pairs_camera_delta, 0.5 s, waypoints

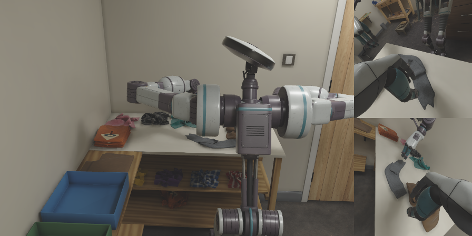R 489 50 2032, 0 91 41, -73 -28 62, 32, tips 21 32 153, 30 84 154, 6 84 154. L 129 38 2152, -19 84 51, -77 -44 46, 31, tips 21 -32 154, 30 -83 154, 5 -83 155. Base. Camera 1815, 0 -91 -41

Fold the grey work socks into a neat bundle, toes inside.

R: position x=+0 y=+0 z=+0 grip=+1 thumb thumb_x=+0 thumb_y=-1 thumb_z=+0 index index_x=+0 index_y=+1 index_z=+0 middle middle_x=+0 middle_y=+1 middle_z=+0 | L: position x=-58 y=+10 z=+46 rotation rx=-6.2 ry=+8.2 rz=-5.2 grip=+1 thumb thumb_x=+1 thumb_y=+1 thumb_z=-1 index index_x=+0 index_y=+0 index_z=+0 middle middle_x=+0 middle_y=+0 middle_z=+0 | base forward=+0 left=+0 turn_left=+0.0
